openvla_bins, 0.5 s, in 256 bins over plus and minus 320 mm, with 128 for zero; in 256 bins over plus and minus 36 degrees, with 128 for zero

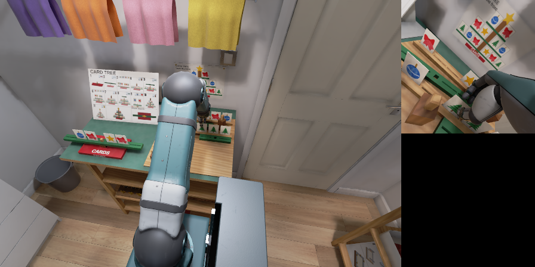R 8 -57 1034, 0 68 73, 17 -72 67, 19, tips 15 30 124, 21 64 125, 4 64 125. Base. Head -80 47. Camera 1650, 0 -68 -73

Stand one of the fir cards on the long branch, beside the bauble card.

128 131 131 128 128 128 36 128 130 128 128 126 128 128 126 128 128 128 128 128 128
